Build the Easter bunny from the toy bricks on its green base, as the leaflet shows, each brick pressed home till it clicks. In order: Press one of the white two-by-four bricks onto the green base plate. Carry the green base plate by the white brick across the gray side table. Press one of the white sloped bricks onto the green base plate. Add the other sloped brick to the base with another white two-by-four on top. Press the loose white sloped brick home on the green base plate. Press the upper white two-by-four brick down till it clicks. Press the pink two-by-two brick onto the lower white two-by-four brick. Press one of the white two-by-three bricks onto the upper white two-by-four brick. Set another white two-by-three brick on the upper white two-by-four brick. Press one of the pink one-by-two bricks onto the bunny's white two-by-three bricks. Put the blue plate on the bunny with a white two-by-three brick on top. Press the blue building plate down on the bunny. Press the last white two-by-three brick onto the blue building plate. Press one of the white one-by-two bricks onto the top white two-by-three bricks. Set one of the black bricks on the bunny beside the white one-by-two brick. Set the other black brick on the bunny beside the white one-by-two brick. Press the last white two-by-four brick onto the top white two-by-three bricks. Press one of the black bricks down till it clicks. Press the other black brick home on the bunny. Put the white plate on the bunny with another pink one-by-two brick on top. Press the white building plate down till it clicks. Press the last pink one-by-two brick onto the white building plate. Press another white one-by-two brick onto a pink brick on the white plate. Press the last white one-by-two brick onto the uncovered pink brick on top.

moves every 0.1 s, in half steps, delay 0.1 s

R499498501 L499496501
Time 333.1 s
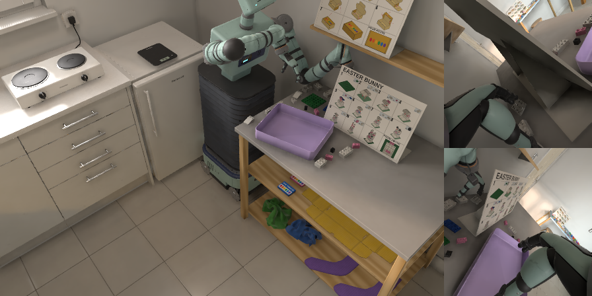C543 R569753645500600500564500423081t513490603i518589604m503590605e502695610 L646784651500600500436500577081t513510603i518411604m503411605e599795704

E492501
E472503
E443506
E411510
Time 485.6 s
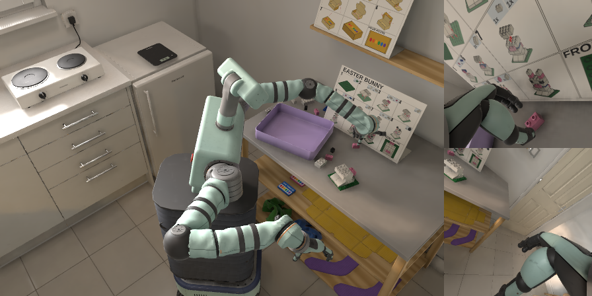C543 R557764412500600500600500507081t513490603i518589604m503590605e461718399 L643805585500600500495500400040t513486604i518435605m503434606e578736594

L498504503t500496500i500505500m500506500
L499512502t500496500i500506500
L499522502t500496500i500506500m500506500
L499528502t500496500i500506500m500506500
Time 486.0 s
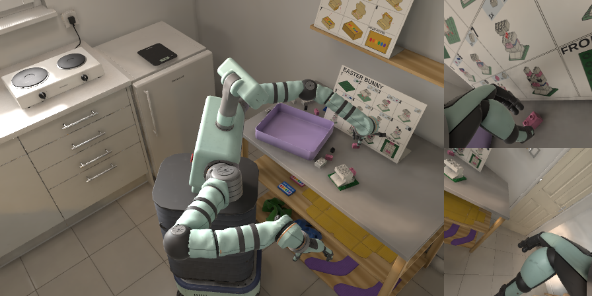C543 R557764412500600500600500507081t513490603i518589604m503590605e461718399 L643807585500600500495500400030t513483604i518441606m503439606e578737594

L497524500t500496500i500506500m500506500
L498514503t500496500i500506500m500506500
L498506503t500496500i500506500m500506500
Lt500496500i500506500m500506500
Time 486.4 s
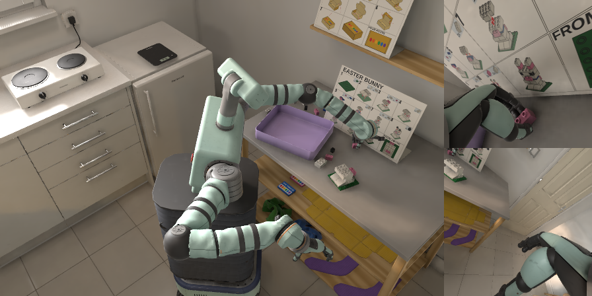C543 R557764412500600500600500507081t513490603i518589604m503590605e461718399 L643812585500600500495500400018t513478604i518448606m504447606e579741592

Lt500496500i500506500m500506500
Lt499500500i500501499m500506499
Lt500496499i500504499m500501499
Lt500491498i499505498m500501499
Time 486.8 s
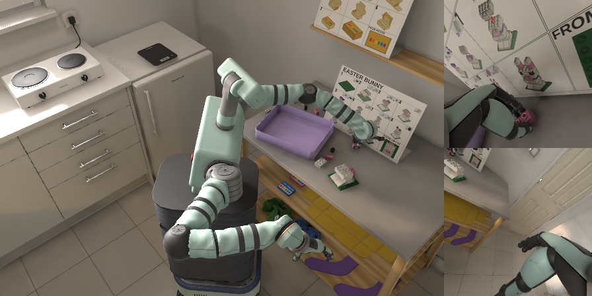C543 R557764412500600500600500507081t513490603i518589604m503590605e461718399 L643812585500600500495500400013t513478605i518452606m503452606e579741592

L497496500t501486496i499508497m500502498
L496484499500502500500
L493470495500506500500i500509497m500505498
L483454476500516500500
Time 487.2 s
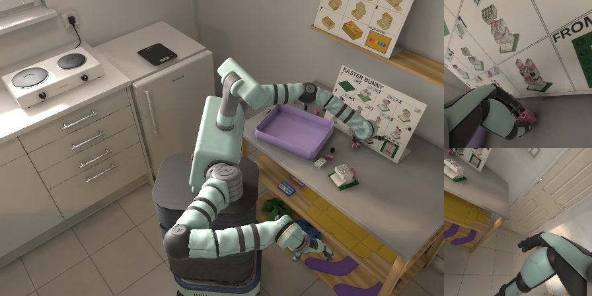C543 R558764412500600500600500507081t513490603i518589604m503590605e461718399 L643810585500600500493500400011t513475604i518452606m503451605e579740593

L470444452500528500500
L457446426500544500500e492440514
L448452404500556500500e493446507
L441454397499562502500
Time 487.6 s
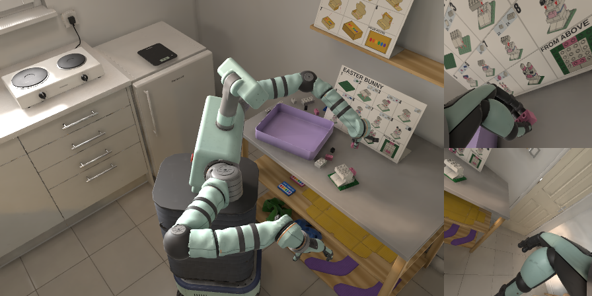C543 R557764412500600500600500507081t513490603i518589604m503590605e461718399 L636800572501600500467501406011t513476604i519453606m503452606e577729597

L440456394499562502500
L441462392499564502500
L440472394499564504500
L445488405499556504500
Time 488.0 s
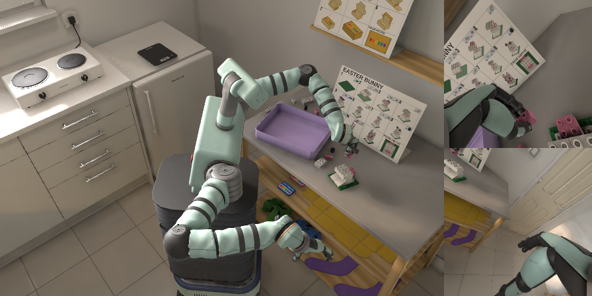C543 R557764412500600500600500507081t513490603i518589604m503590605e461718399 L622791548501600500426501432011t513476604i519453606m503452606e576721597

L454504419498548503500
L469512446499532502500
L483512476497516500500
L493506493
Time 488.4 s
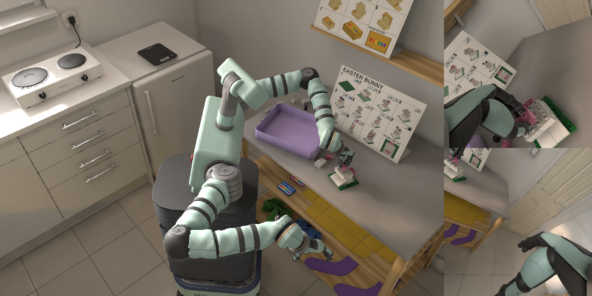C543 R557764412500600500600500507081t513490603i518589604m503590605e461718399 L613793533499600501409499457011t513476604i519453606m503452606e577722592

L497500500499502502500
hold
hold
L496502502498498496500
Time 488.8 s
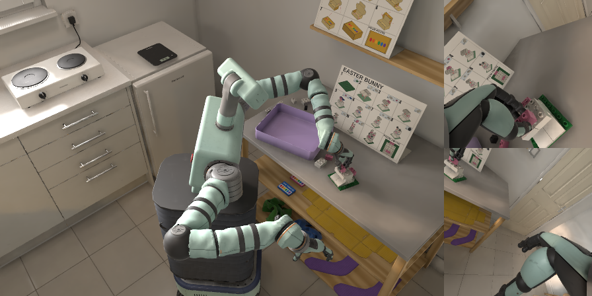C543 R557764412500600500600500507081t513490603i518589604m503590605e461718399 L613793533498600500409498459011t513476604i519453606m503452606e577723592

L495508504499496492500
L495508504
L498506503500498497500
L499502502
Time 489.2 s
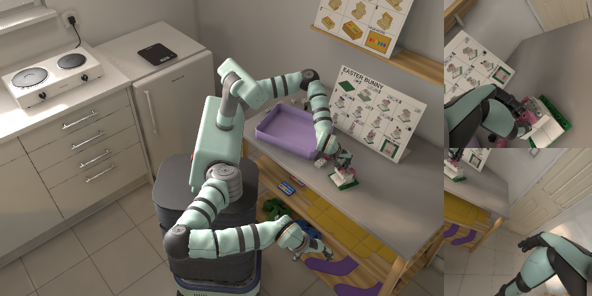C543 R557764412500600500600500507081t513490603i518589604m503590605e461718399 L613795533502600499410502457011t513476604i519453606m503452606e578723592

hold
hold
L500500503
hold
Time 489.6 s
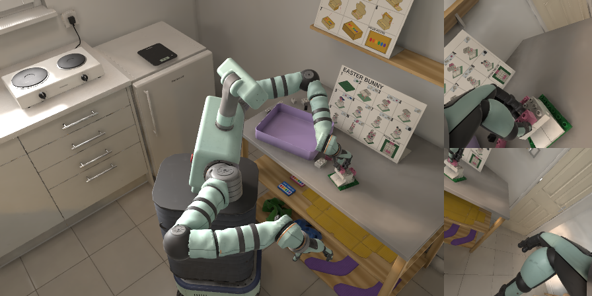C543 R557764412500600500600500507081t513490603i518589604m503590605e461718399 L613796533503600499410502457011t513476604i518453606m503452605e578724592

hold
L500504503t503483495i498510496
L500508503t504474490i498516492m501508496
L499508502t505466485i498522489m501511495
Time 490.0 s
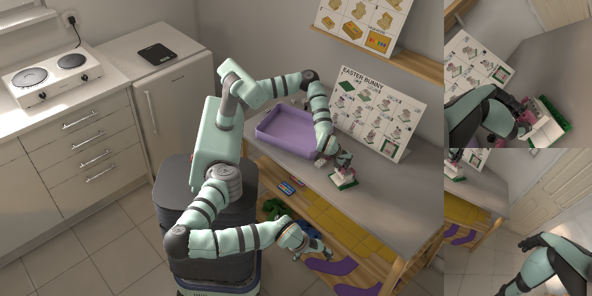C543 R557764412500600500600500507081t513490603i518589604m503590605e462718399 L613796533503600499410502457011t513476604i517453606m503452605e578724592

L499508502t505466484
hold
hold
L499502502i498522488
L499498502
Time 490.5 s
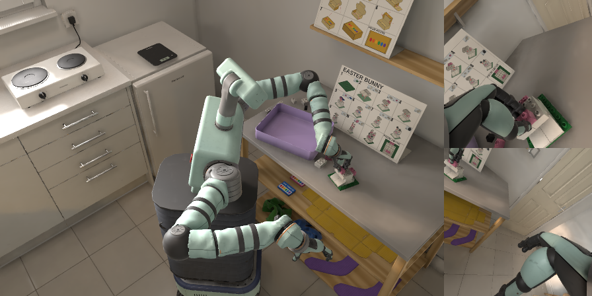C543 R557764412500600500600500507081t513490603i518589604m503590605e462718399 L613797533503600499410502457010t513475604i518454606m504453605e578725592

L500498503
L499498502
hold
hold
Lt502482494i499512495m500505497
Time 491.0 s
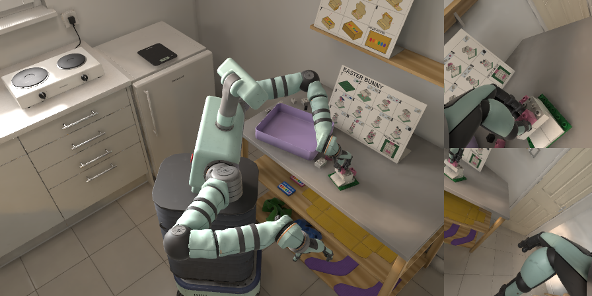C543 R557764412500600500600500507081t513490603i518589604m503590605e461718399 L613797533503600499410502457010t513475604i518454606m504453606e578725592

Lt500501500i500501500m500501500
Li500499500m500499500
L499496502t500501500i499499500m500499500
L499490502t500501500i500498500m500498500
L499482502t500502500i500497500m500497500
